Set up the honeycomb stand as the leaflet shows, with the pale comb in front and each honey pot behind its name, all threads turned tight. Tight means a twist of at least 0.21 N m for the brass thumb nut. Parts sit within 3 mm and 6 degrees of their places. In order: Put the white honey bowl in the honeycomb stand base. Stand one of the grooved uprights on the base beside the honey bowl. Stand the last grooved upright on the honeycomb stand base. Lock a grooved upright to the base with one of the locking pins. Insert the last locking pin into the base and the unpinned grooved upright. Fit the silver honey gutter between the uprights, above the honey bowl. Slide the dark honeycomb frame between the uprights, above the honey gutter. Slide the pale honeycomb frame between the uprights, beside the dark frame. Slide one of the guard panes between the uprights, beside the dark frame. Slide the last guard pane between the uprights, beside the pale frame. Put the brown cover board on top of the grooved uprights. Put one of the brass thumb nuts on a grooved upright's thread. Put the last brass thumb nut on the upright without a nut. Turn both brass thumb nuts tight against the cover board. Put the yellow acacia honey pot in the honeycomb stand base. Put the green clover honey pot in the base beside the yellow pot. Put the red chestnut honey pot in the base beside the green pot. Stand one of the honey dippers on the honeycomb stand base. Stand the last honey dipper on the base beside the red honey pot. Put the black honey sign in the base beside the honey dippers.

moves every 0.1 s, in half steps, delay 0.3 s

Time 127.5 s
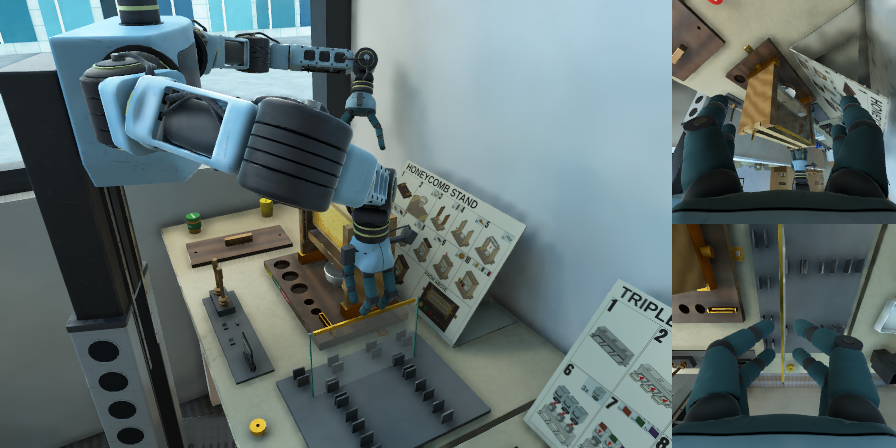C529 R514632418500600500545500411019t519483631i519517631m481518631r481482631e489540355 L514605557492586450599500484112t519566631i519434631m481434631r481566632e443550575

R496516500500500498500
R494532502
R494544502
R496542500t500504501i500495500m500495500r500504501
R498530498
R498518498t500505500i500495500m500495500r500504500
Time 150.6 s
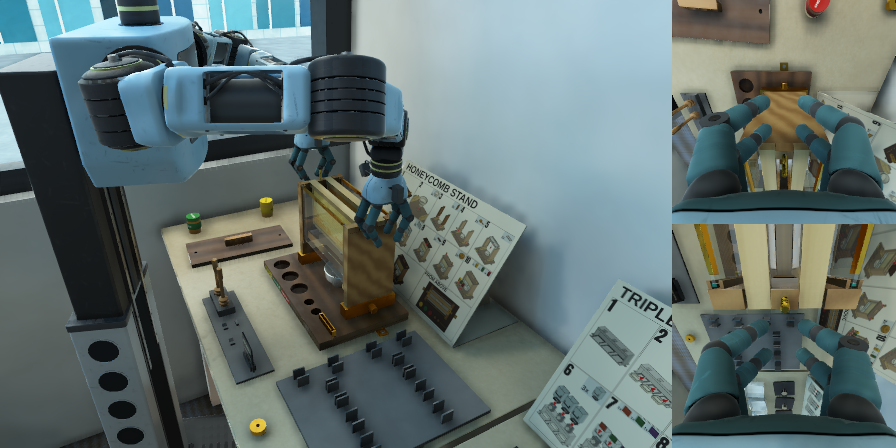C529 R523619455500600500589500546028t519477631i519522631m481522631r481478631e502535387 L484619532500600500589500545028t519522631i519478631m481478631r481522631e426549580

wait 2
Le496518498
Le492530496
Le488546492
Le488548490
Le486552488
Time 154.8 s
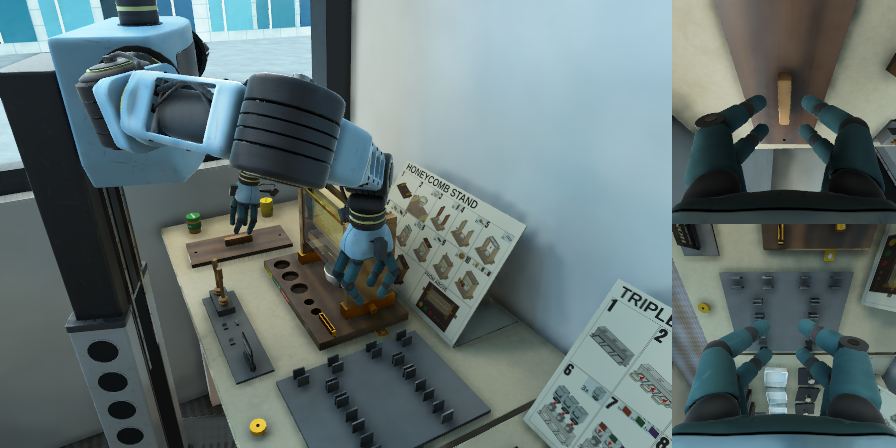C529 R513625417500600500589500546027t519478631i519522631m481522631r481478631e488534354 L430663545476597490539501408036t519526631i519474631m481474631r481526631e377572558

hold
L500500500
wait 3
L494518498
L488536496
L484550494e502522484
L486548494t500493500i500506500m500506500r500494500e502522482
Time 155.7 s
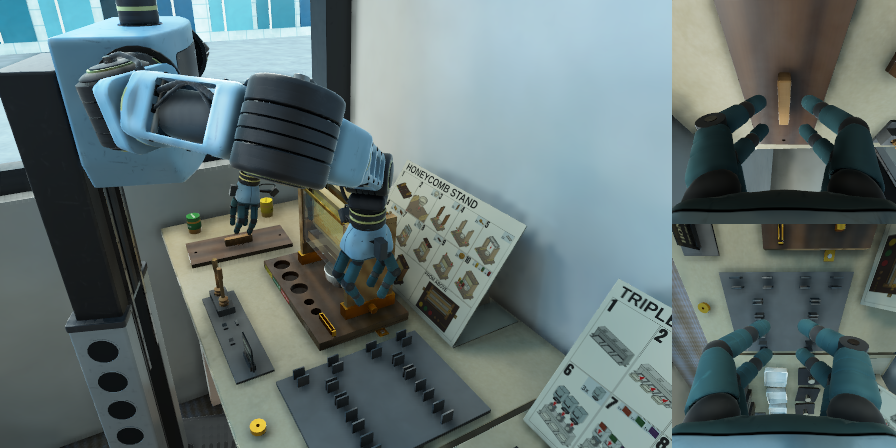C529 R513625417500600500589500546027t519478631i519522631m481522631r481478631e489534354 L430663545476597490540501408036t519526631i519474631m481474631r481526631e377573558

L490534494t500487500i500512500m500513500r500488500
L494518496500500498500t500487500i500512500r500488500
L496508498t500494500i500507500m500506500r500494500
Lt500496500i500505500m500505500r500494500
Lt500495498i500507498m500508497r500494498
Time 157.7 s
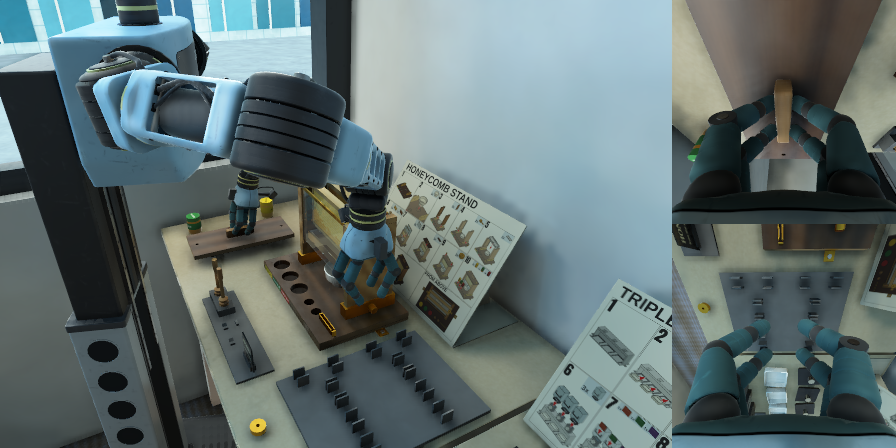C529 R513625417500600500589500546027t519478631i519522631m481522631r481478631e489534354 L430664547478597489544500410010t519512631i519486631m481486631r481513631e377573556

L592372541500464502500
L596374533500462500500t500485493
L598372527500458500500r500478489e576474558
L600370515500456500500e582444569
L600370505500454500500e588432567
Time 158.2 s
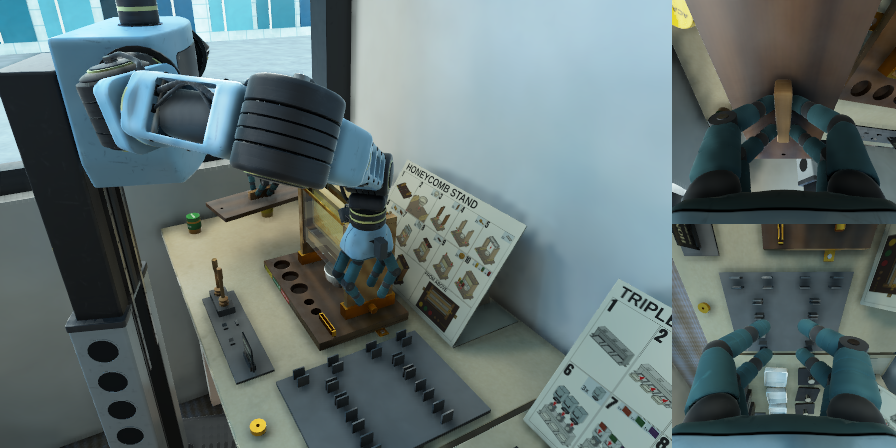C529 R513625417500600500589500546027t519478631i519522631m481522631r481478631e488534354 L448637556480597484563500423010t519512631i519486631m481486631r481513631e382571562

L600370491500452500500e588428557
L598370481500452500500e588416549
L594370465500450500500e586382545
L590372453498450498500e584340533
L586374439498450498500e576308514
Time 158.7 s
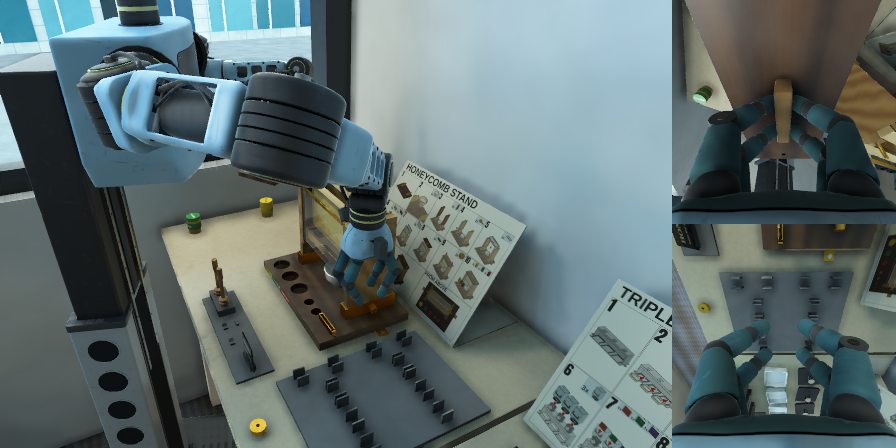C529 R513625417500600500589500545027t519478631i519522631m481522631r481478631e488534354 L470610558486597478585500448010t519512631i519486631m481486631r481513631e399562575

L582378427498450498500e574310490
L575386410498450498500e572340472
L571394394498450498500
L561408378498452498500
L551426366498454498500
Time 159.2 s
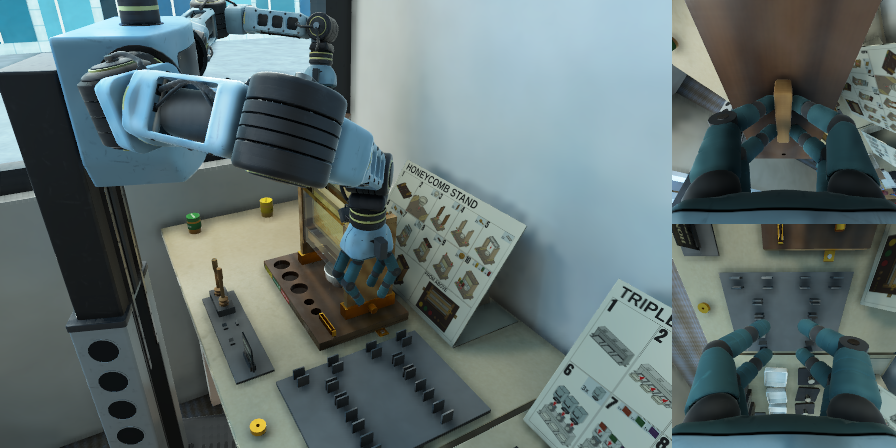C529 R513625417500600500589500546027t519478631i519522631m481522631r481478631e488534354 L491582545496597475599501485010t519512631i519486631m481486631r481513631e419522579

L539452356498458498500
L529476354498460498500
L517512364498464498500e566448440
L507542378498466498500e568480454
L499580400498470498500e574516476
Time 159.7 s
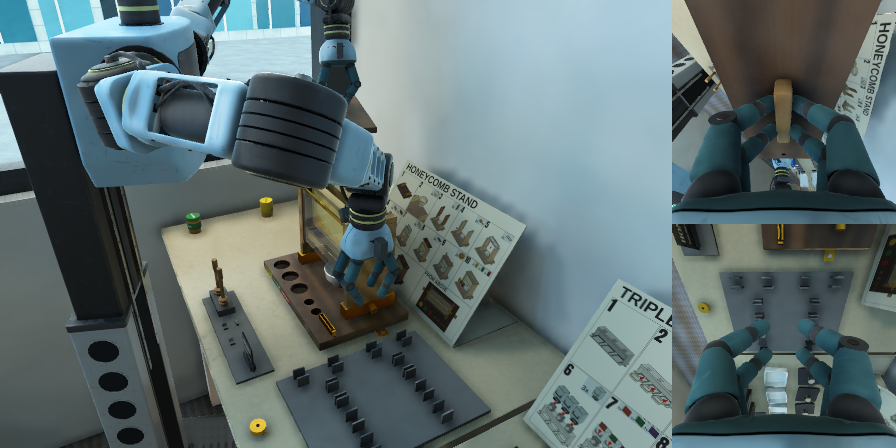C529 R513625417500600500589500546027t519478631i519522631m481522631r481478631e488534354 L502568520503597476599500515010t519512631i519486631m481486631r481513631e431503570

L497606420496472498500e580546489
L496622448496476498500e576556496
L494622468496480498500e566548488
L494602484498486498500e548542492
L494576494498492498500e534540500
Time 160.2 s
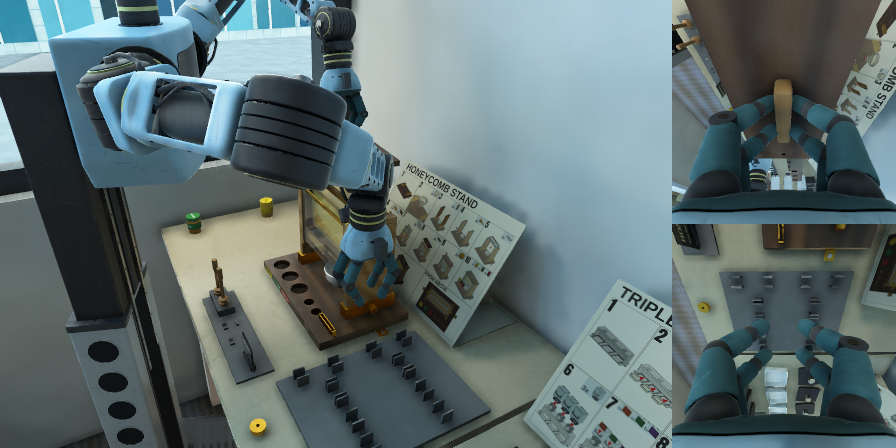C529 R513625417500600500589500546027t519478631i519522631m481522631r481478631e488534354 L504585496510597478592500539010t519512631i519486631m481486631r481513631e450502560

L496542498e518532506
hold
hold
hold
hold
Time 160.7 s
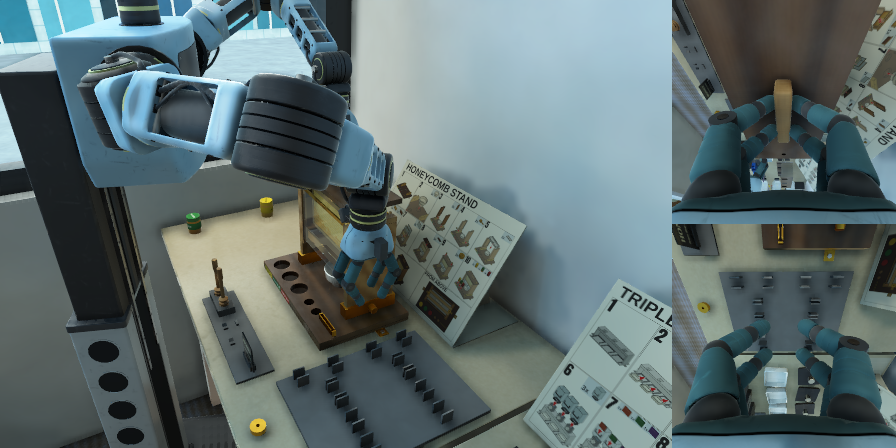C529 R513625417500600500589500546027t519478631i519522631m481522631r481478631e488534354 L503601494511597477589500545010t519512631i519486631m481486631r481513631e457509559

L498500500
L498502502502502500500
L498506502
L498508500
L498508500
L498508500t500486494m500523488
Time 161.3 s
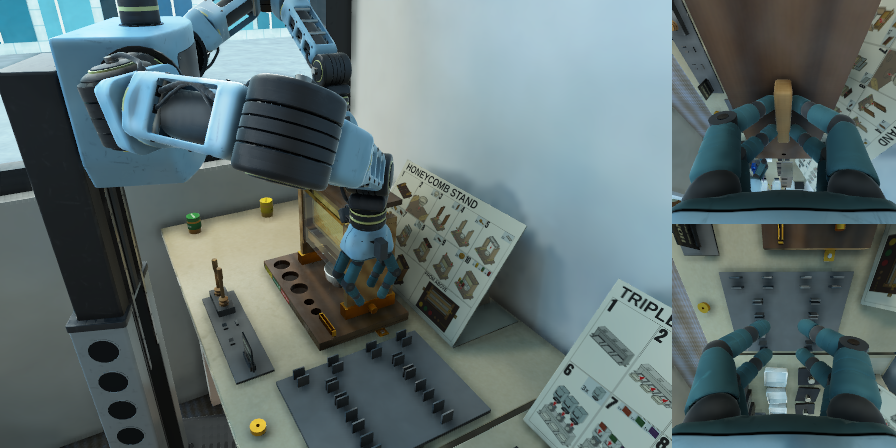C529 R513625417500600500589500546027t519478631i519522631m481522631r481478631e488534354 L503601494511597477589500545010t519512631i519486631m481486631r481513631e457509559

L496512500
L496516500
L496518500
L498518500
L498516500
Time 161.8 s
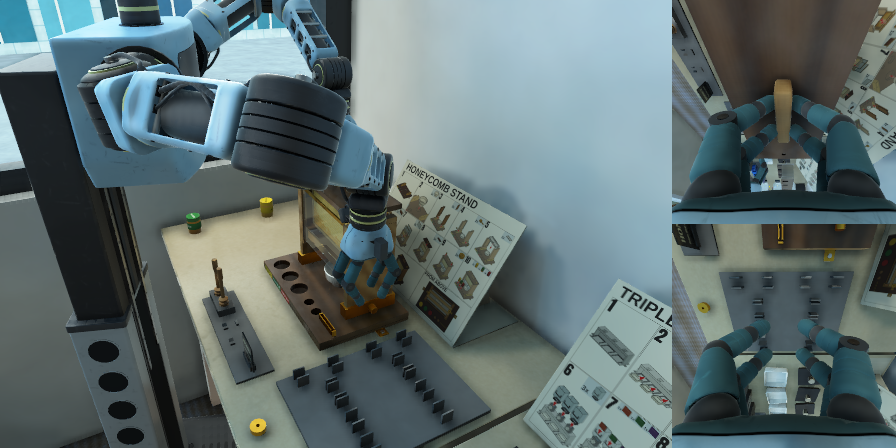C529 R513625417500600500589500546027t519478631i519522631m481522631r481478631e488534354 L503604494511597478590500544010t519512631i519486631m481486631r481513631e459510558

L498514500
L496510500
L496506500
L496502500
hold
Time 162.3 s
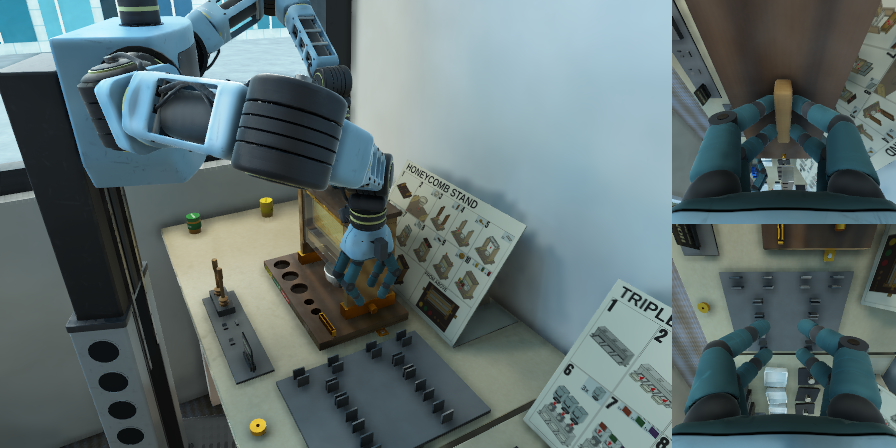C529 R513625417500600500589500546027t519478631i519522631m481522631r481478631e488534354 L504608494511597478590500544010t519512631i519486631m481486631r481513631e461511557

hold
L498498500
hold
L498500500t500493497i500512495m500512495r500489495
Lt500501500i500501500m500501500r500501500
Lt500502500i500498500m500498500r500502500
Lt500504500i500496500m500496500r500504500
Lt500507500i500492500m500492500r500507500
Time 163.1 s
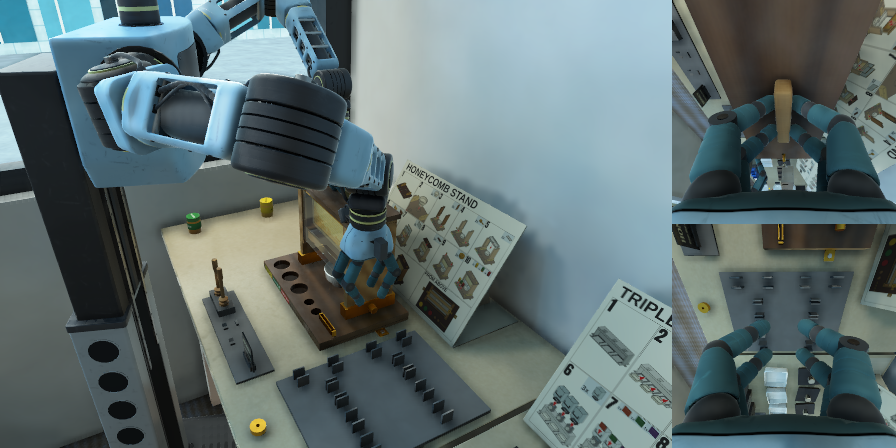C529 R513625417500600500589500546027t519478631i519522631m481522631r481478631e488534354 L503609494511597478590500544011t519513631i519486631m481486631r481513631e461511557

Lt500508500i500491500r500507500
Lt500507500i500491500m500496500
Lt500505500i500493500r500502500
hold
Lt500501501i500500501
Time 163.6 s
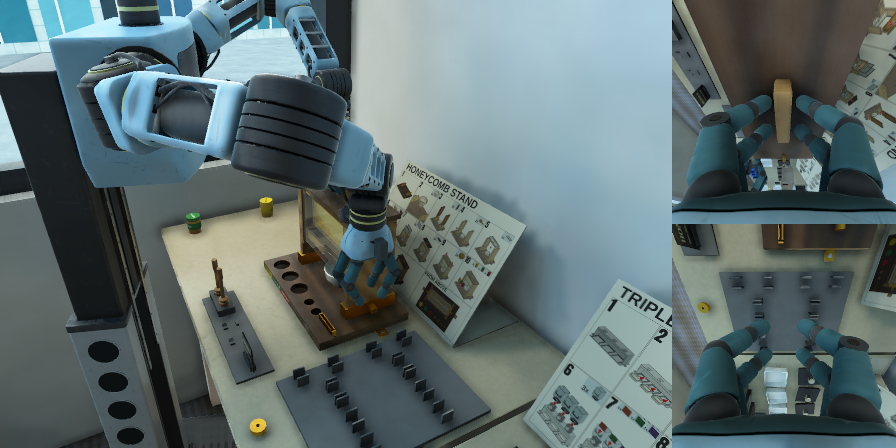C529 R513625417500600500589500546027t519478631i519522631m481522631r481478631e488534354 L504609494511597478590500544027t519521631i519478631m481478631r481521631e461511557

L496490502t500497500i500505500m500505499r500495499
L494474506t500494498i500510498m500510497r500490497
L492450510t500493498i500511497m500510497r500490497
L490428512t500501501i500500501m500496501r500504501
L492410510e454480526
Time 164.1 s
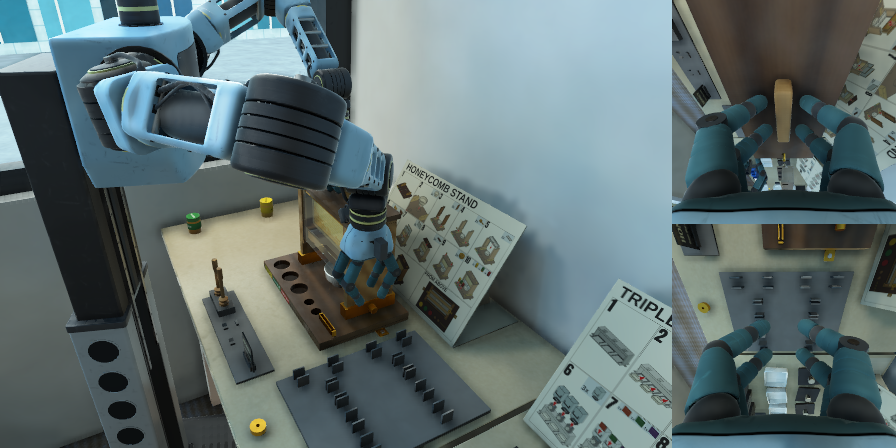C529 R513625417500600500589500546027t519478631i519522631m481522631r481478631e488534354 L503608494511597478590500544027t519522630i519478631m481482630r481518630e460510557

L494400504t500503501i500495502e458480520
L498406498e468482512
L500424496
L502450496
hold
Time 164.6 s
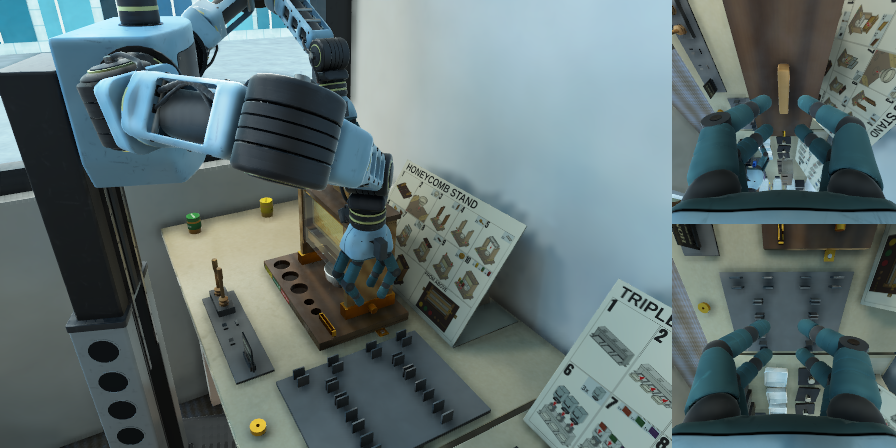C529 R512625417500600500589500546027t519478631i519522631m481522631r481478631e488534354 L502590496512597478590499545027t519522631i519479631m481479631r481521631e451506562

L498490498
hold
hold
hold
hold
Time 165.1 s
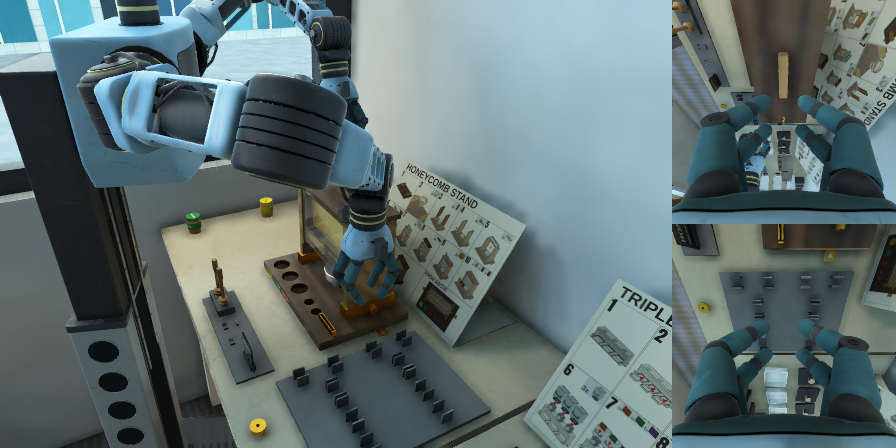C529 R513625417500600500589500546027t519478631i519522631m481522631r481478631e488534354 L503583495511597478590500544028t519522631i519478631m481478631r481522631e449504562

L498500500 B500499500
B503492500
B507478500
B511464501
B514454501
B516450500
B515452500
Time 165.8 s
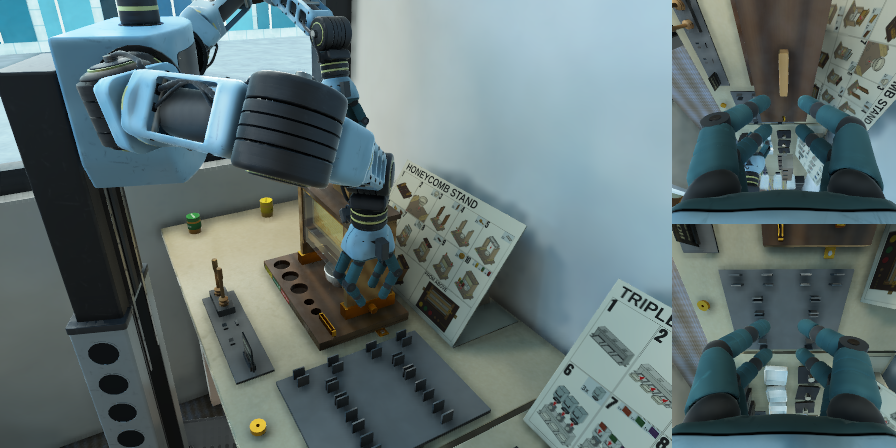C529 R515625413501600499589500546027t519478631i519522631m481522631r481478631e492534346 L504583492512597477590500544028t519522631i519478631m481478631r481522631e453504554

B512462501
B508476501
hold
hold
hold
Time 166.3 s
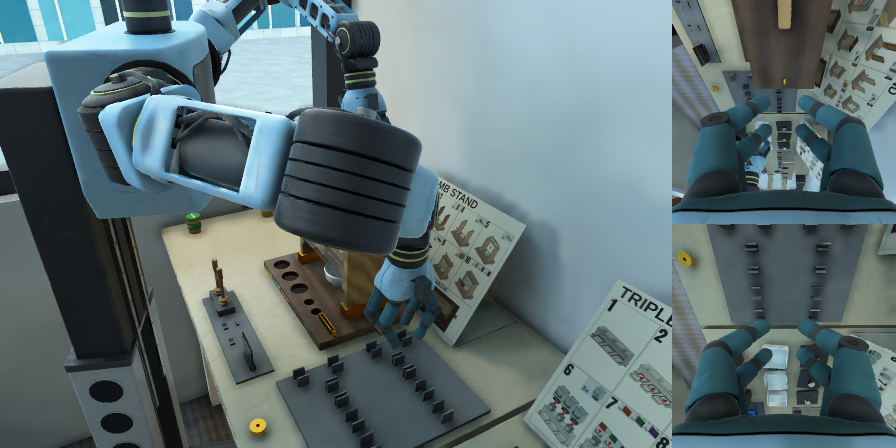C529 R527626389500600501589500546027t519478631i519522631m481522631r481478631e502534327 L517583467511597479590500545028t519522631i519478631m481478631r481522631e462504535

hold
hold
hold
hold
hold
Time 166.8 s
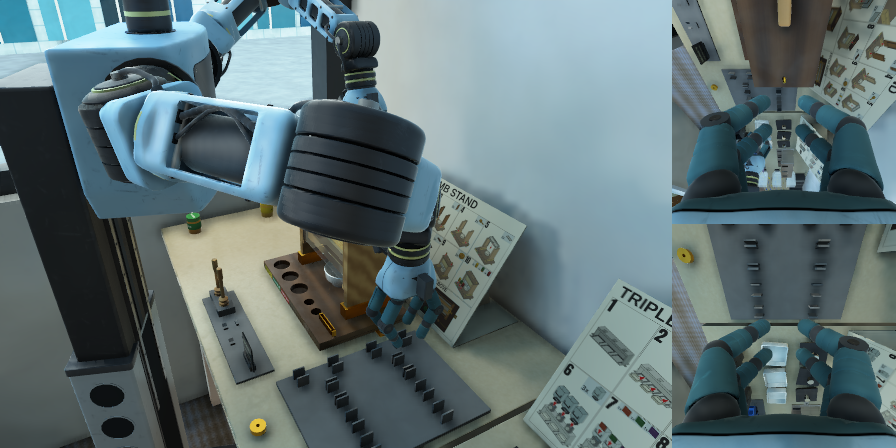C529 R526625391500600500589500546027t519478631i519522631m481522631r481478631e502534327 L516583469512597478589500545028t519522631i519478631m481478631r481522631e462504535

hold
R496500502 L496502502
R498512500e502514502 L498512500e502514498
R498530498e502532502 L498530498e502532498
R498550498e502550502 L498548498e502550500
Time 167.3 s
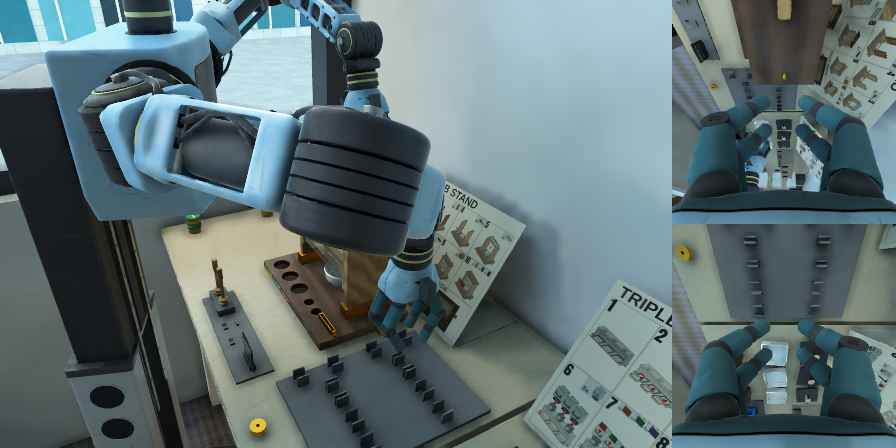C529 R526625390500600500589500546027t519478631i519522631m481522631r481478631e502534326 L516583468512597478589500545028t519522631i519478631m481478631r481522631e462504535

R498558500e502556502 L498558500e504556500
R498560500e504558504 L498560500e506556498
R498552502e502554502 L498554502e502552498
R498538500e500546500 L498538500e498546500
hold
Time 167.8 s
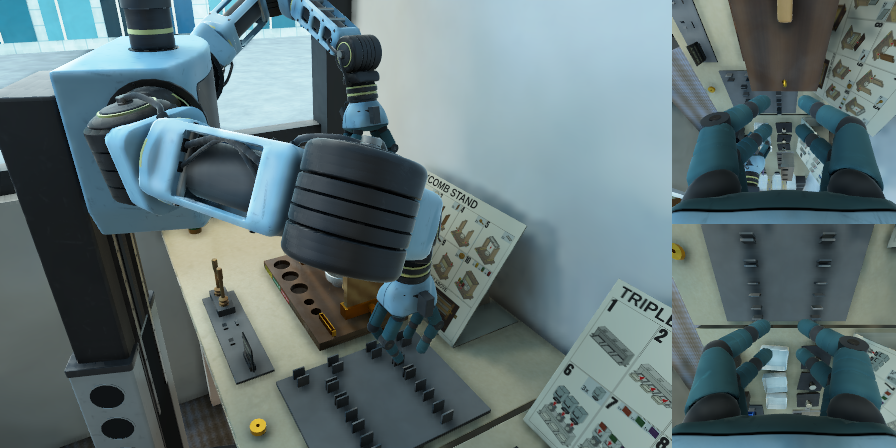C529 R526634390500600500589500546027t519478631i519522631m481522631r481478631e503543327 L516592468511597478589500545028t519522631i519478631m481478631r481522631e463513535

hold
hold
hold
hold
hold
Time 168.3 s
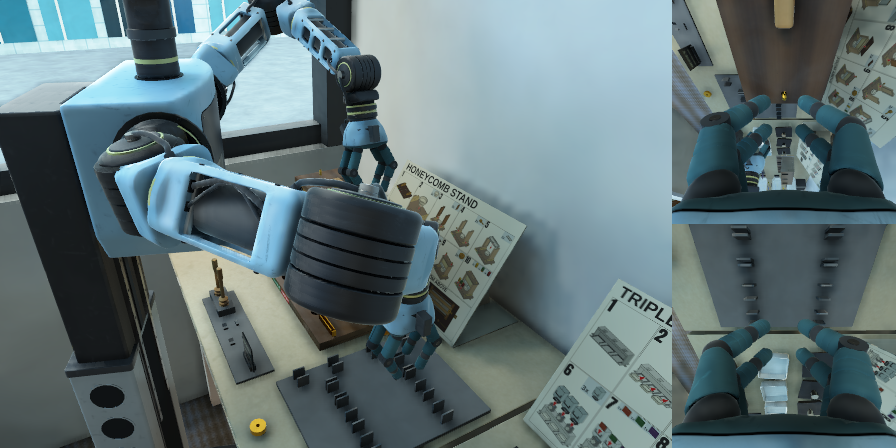C529 R526640390500600500589500546027t519478631i519522631m481522631r481478631e502549326 L516598468512597478589500545028t519522631i519478631m481478631r481522631e462519535

R498500500 L498500504
L502494516502496498500
L506488536504490496500
L512480558506482494500
L515472580506476494500e450492522
L515464600506470492500e436492526
